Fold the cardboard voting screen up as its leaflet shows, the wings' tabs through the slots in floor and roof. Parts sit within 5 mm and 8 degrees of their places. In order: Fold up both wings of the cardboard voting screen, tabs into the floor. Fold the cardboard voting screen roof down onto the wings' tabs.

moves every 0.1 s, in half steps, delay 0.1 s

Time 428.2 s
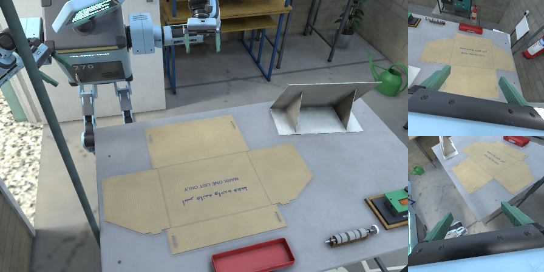C545 R367701524574566491486503401110e274720519 L504681543509564423401498487110e515706631

hold
B500501500
B499504500
B499508501
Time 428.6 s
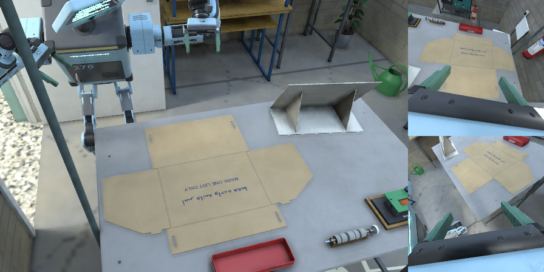C545 R367701524574566491486503401110e275720520 L504681543509564423401498487110e515706631

B498512502
B498515502
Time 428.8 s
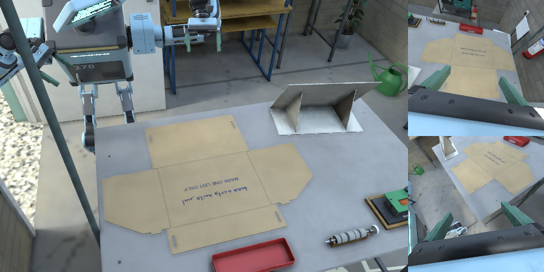C545 R369701524574566491486503401110e276720520 L505681544509564423401498486110e516706632

B497519502
B497522502
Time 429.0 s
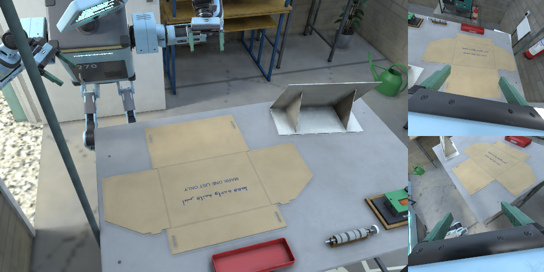C545 R372701526574566492486503401110e280720521 L509681545509564423401498486110e519706634

B496525503
B496527504
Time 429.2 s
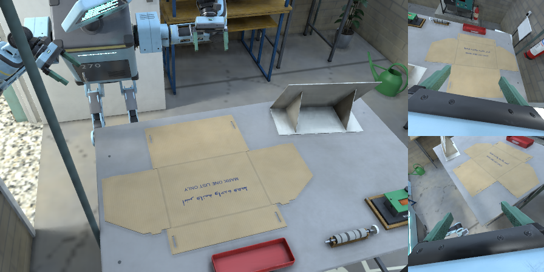C545 R377701527574566492487503401110e285720522 L513681548510564423401498486110e524706636

B496530504
B495532504
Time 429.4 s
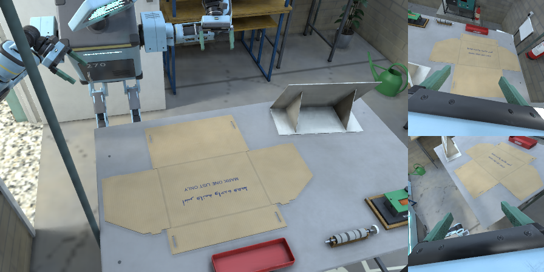C545 R384701529574566492487503401110e291720524 L520681551510564424401498485110e529706639

B495534504
B495536504
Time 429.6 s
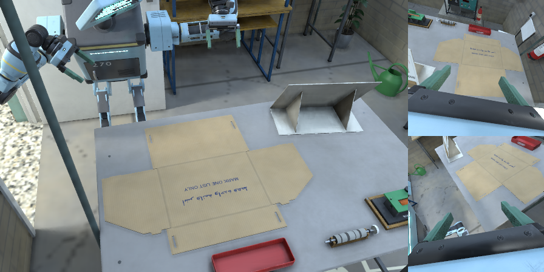C545 R391701532575566493488503401110e298720525 L527681554510564424401498485110e536706642

B495537504
B494537504
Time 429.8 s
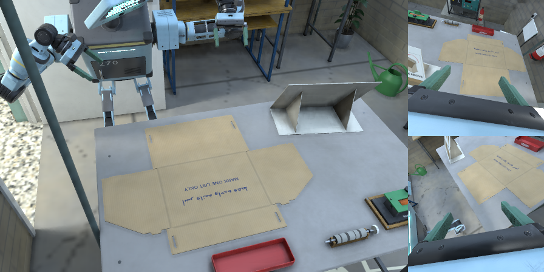C545 R399701535575566493489503401110e307720528 L535681558511564424401498484110e544706646

B494537505
B494537505
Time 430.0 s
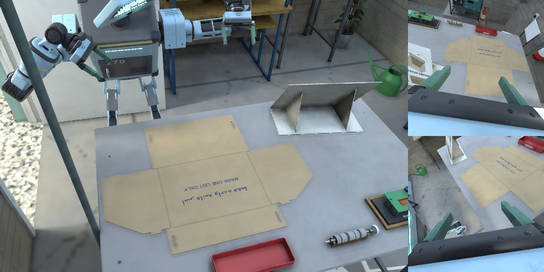C545 R410701539575566494489503401110e319720531 L546681563511564424401498483110e555706652

B495537504
B495537504
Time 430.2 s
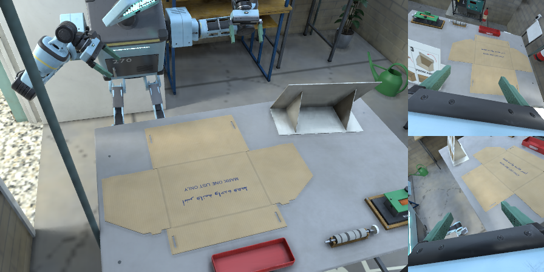C545 R416701541575566494490503401110e324720533 L552681566512564424402498483110e559706654

B495535504
B495533504
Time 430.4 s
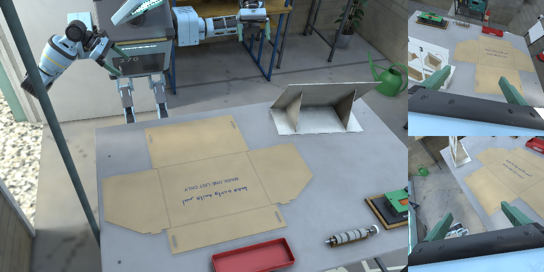C545 R425701544575566495491503400110e332720535 L560681570512564424402498482110e567706658

B495531504
B495529504
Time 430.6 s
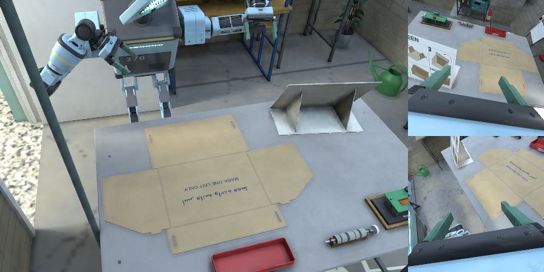C545 R433701547575566495491503400110e340720538 L568681574513564424402498481110e574706662

B496527503
B497524502
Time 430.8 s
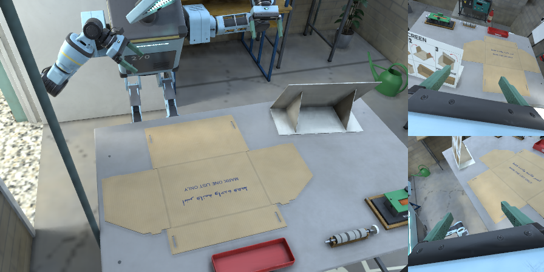C545 R441701550575566496492503400110e350720541 L576681578513564424402498481110e583706667

B497520502
B498517502
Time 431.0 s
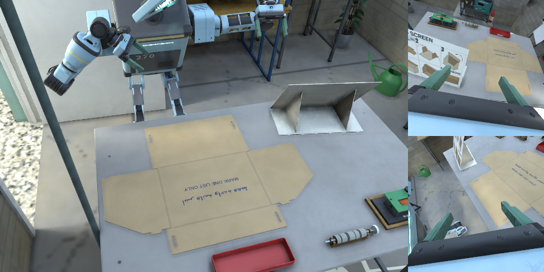C545 R445701552575566496492503400110e352720542 L580681580514564424402498480110e585706668

B498513502
B498510502
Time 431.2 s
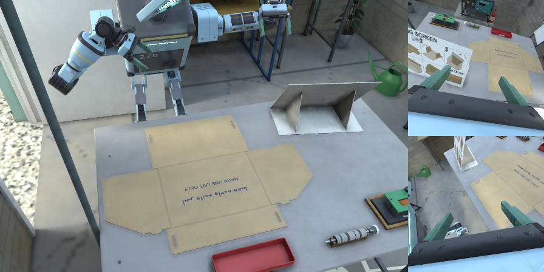C545 R449701554575566496492503400110e356720543 L584681582514564424402498480110e589706670

B499506501
hold
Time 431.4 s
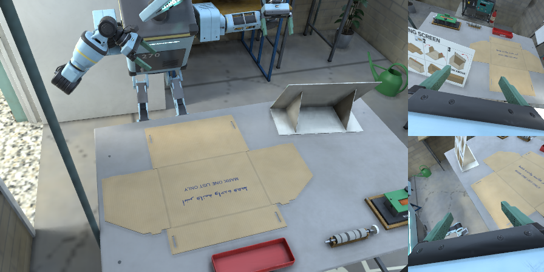C545 R451701555575566496493503400110e359720544 L586681583514564424402498480110e591706672

hold
hold
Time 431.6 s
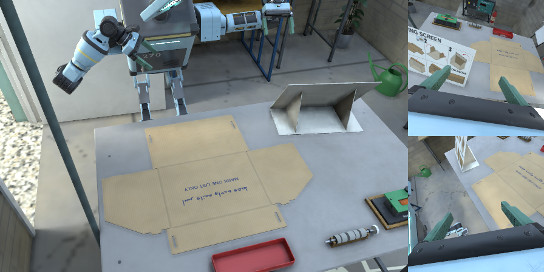C545 R452701555575566496493503400110e359720544 L587681583514564424402498480110e591706672

hold
hold
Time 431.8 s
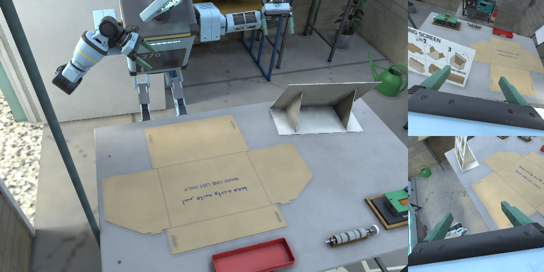C545 R451701555575566496493503400110e359720544 L586681583514564424402498480110e591706672

hold
hold
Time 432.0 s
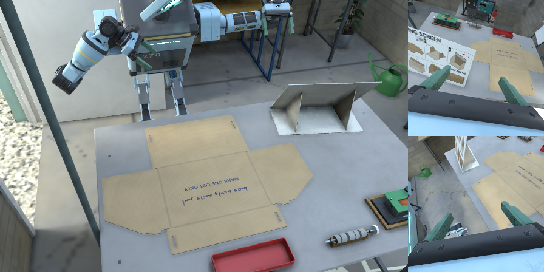C545 R452701555575566496493503400110e359720544 L586681583514564424402498480110e591706672

R502510481500508502500 L493520497495496505500
R508520458501518504500 L484546493490492510500
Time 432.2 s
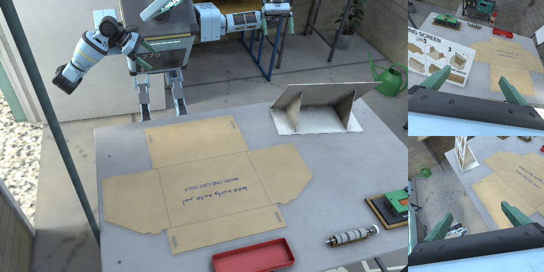C545 R452701554575566496492503400110e359720544 L586681583514563424402497479110e591706672

R510530437503526505500 L479572486486488513500
R509536425504530507500 L475588478485484515500
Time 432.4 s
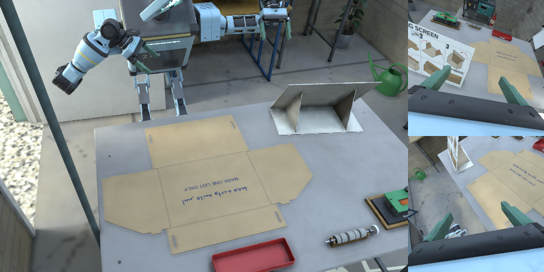C545 R453704548573568490484503401110e359721544 L584688582514560421403492476110e591712671

R507538421502534508500 L472594473487484515500
R503538424501534506500 L473592467489486515500
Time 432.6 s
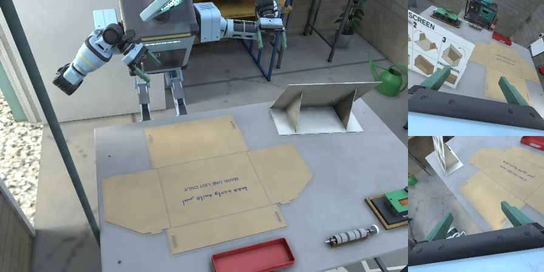C545 R454708540569570483472504404110e359722544 L581698579516556419406484470110e590724670

R500536427503532505500 L475590458493488514500
R498536431503530504500 L476588452496490511500
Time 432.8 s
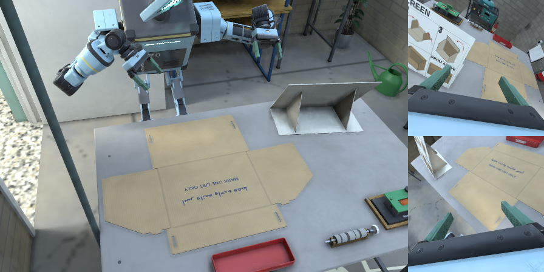C545 R454712531565572475460504409110e360723544 L578708575517554418409478466110e588734669

R497534433501530504500 L476586444500492508500
R494532438503528504500 L478578441503492505500
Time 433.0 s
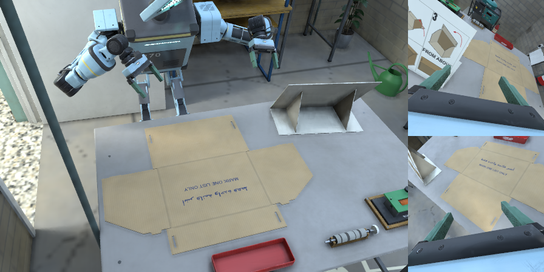C545 R454716524560573468450504414110e360724544 L576718569518554418411474463110e586738670

R495524456502522502500 L485554454505496503500e516452497
R496516472500514500500 L492532469504498501500e516440497
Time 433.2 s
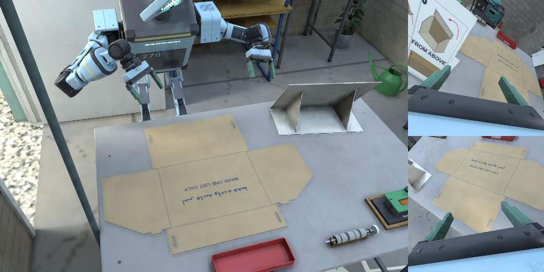C545 R453719517556574463441505420110e361724544 L574726563519556419412473460110e587736669

R496510480500510500500 L493524477506498501500
R496512480500510500500 L495520476
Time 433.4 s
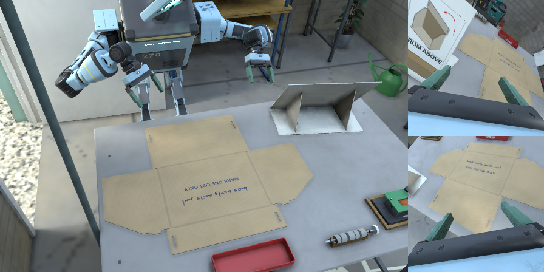C545 R453721515554574461437505422110e361725544 L573729560520557420413473459110e589730669

R498512478500510500500 L497522476504500501500e510456488
R498512478500510502500 L497524476504500501500e505484476
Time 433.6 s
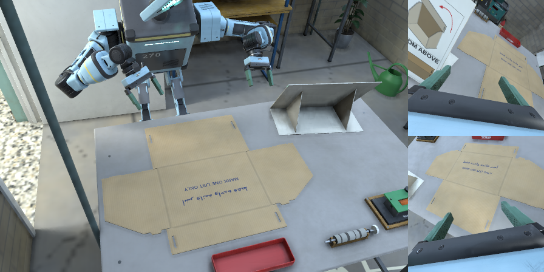C545 R453722512553574459434505425110e361725544 L572732557520558421413474459110e591723668

R494516473502512500500 L495526466508498498500e499544445
R493520463502516500500 L491532455510500498500e487580417
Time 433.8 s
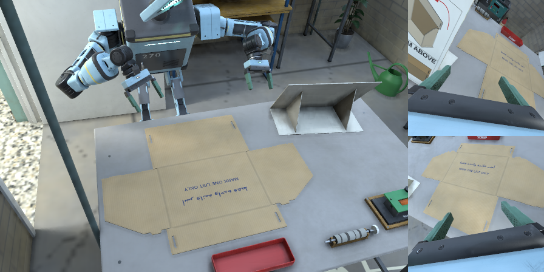C545 R453724510551575457431505427110e362726544 L572734554520560423413475458110e591721666

R491524457502520500500 L487534445512502498500e483572414
R490530451502524500500 L487540437516502499500
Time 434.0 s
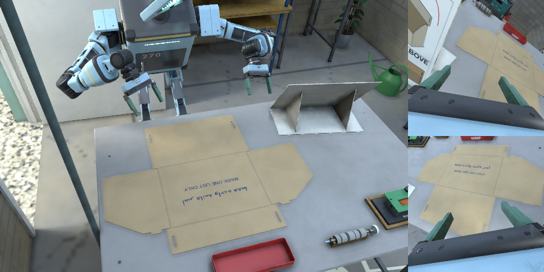C545 R452726505548575455427506432110e362727544 L570738548520563425413477457110e590730657

R486538440504530499500 L487542423522502496500
R484544430504534499500 L484546411525504495500
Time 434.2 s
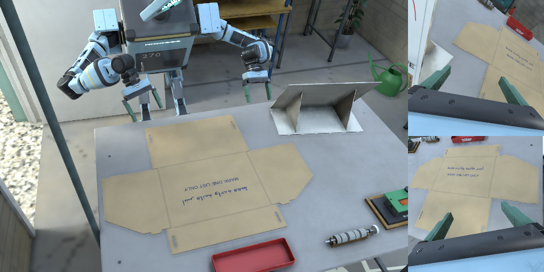C545 R450730500543576451420507440110e362728544 L569742541520568430412480456110e588737646

R483546426504534499500 L485544407527504494500
R483544428504534499500 L492540408525502493500
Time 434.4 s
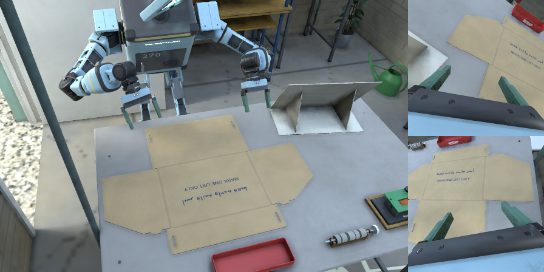C545 R449735491537576447413508451110e364729544 L567748530520575437411487456110e583741632

R486544429506534501500 L494536409525500493500
R489544433506534501500 L498534409524496495500
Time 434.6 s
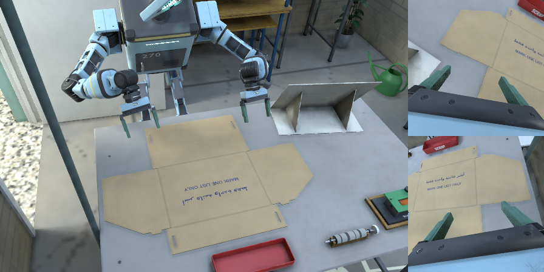C545 R447740483530578444407509463110e367730543 L566752520522580445411494456110e578742620

R491542435504532501500 L504532407520494498500
R492542438504530501500 L513528414514488499500
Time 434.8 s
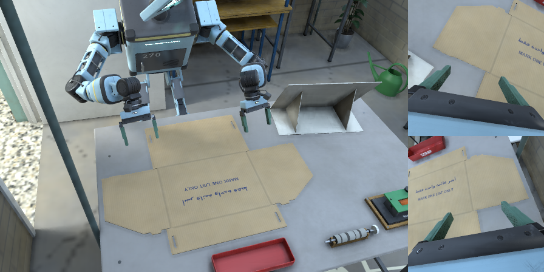C545 R446746474520580443403509479110e373731542 L566756507524586455411500454110e568738602

R492542440507530503500 L523520422508480500500
R494544442507530503500 L529518433500472502500
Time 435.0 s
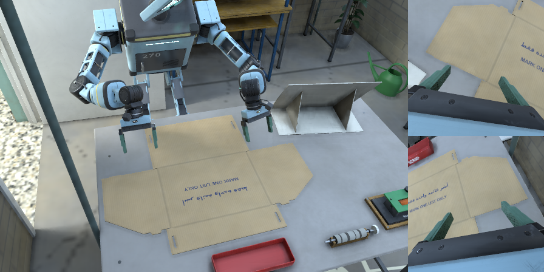C545 R445750469515581443401509487110e375731542 L567758500526587459414502449110e564736598

R495550446506530501500 L535518452490468502500
R496560452506528501500 L540526467486468503500e489482486
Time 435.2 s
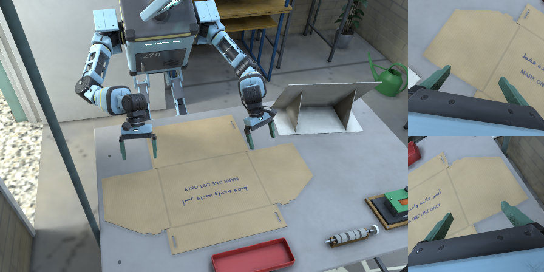C545 R444755462507583444400508499110e382730541 L570760493530588462420501440110e558732590

R498570458504524501500 L538544478486470503500e495492493
R500574467502518502500 L531558484489476504500e489508496
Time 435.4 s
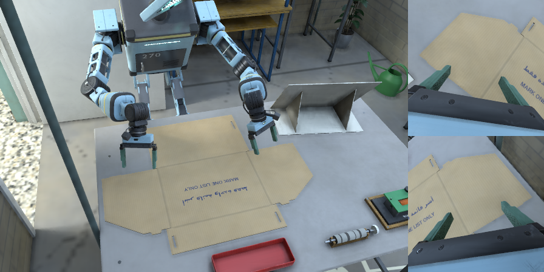C545 R444762457501584446401508510110e388731541 L575763490534586461427497431110e556730588

R500562482502510502500 L516560491493486504500e492512500
R499548494 L508550498e498510502
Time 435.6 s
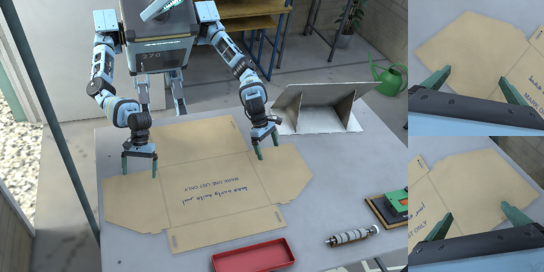C545 R444770454497585447402507516110e394731541 L577770489535585461433494426110e554730587

R500532500 L504534501
R500526500 L502526502
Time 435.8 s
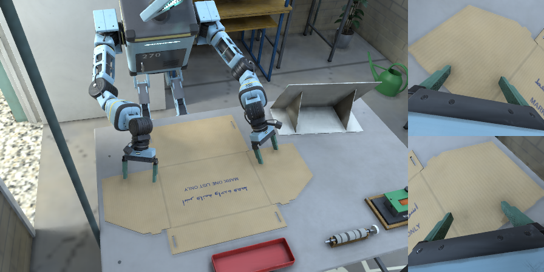C545 R444775454497585447402507516110e396733542 L578775488536585461434494425110e554731587

R502518500 L500520500
R500514500 L500516500
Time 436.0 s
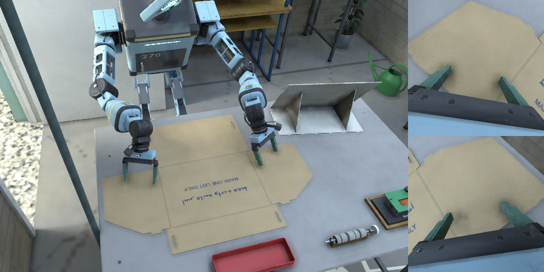C545 R444777454497585447402507516110e396734542 L578777488536585461434493425110e554732587

R500508500
R500506500500502500500
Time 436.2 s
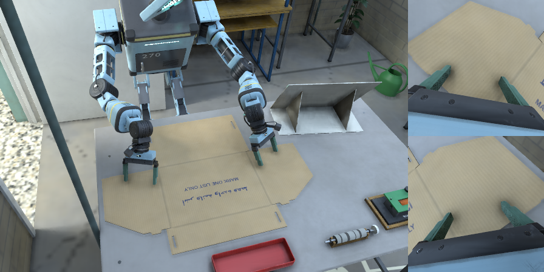C545 R444778454497585447402507516110e396735542 L578777489537584461433494426110e553732587

hold
hold
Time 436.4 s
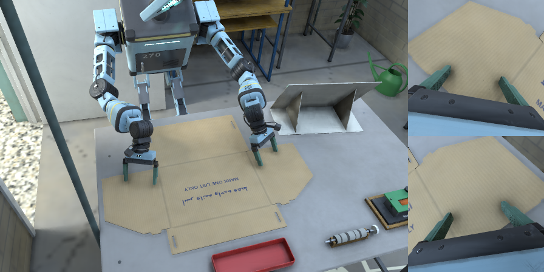C545 R444778454497584446402507517110e396735542 L578777488537584461433495426110e553732587

R490506502 L491510504
R479508506 L479508508
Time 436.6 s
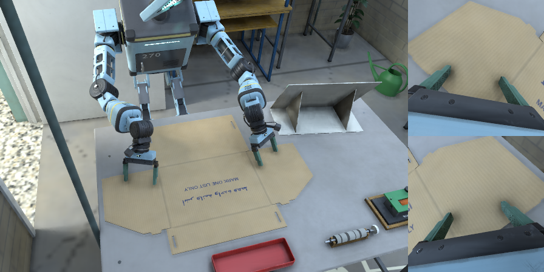C545 R444778454497584446402507517110e396735542 L578777489537584461433495426110e553732587

R464508511 L465508511
R454508513 L454508513
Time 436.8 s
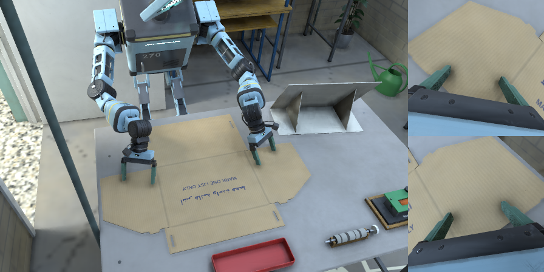C545 R441778455496584446402506517110e393736542 L575777490537584461433494426110e554733588

R445508513 L446510517
R444508515 L446510517
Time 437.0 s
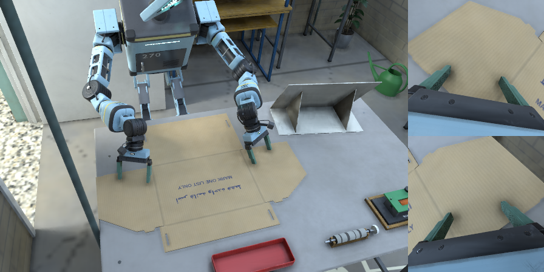C545 R436778456496584446402506517110e388737543 L570777491537584461433494426110e555735589

R454508513 L454510513
R465504509 L467506509
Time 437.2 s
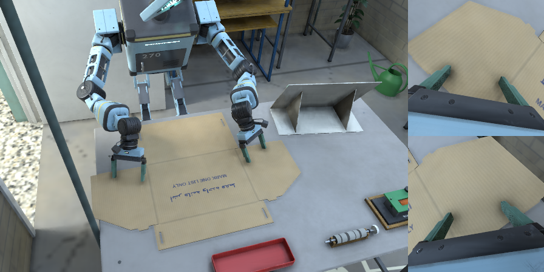C545 R429778458496584446402506517110e379739544 L563777493537584461433494426110e556738591

R478488502502500498500 L487492505
R483468495 L504472501
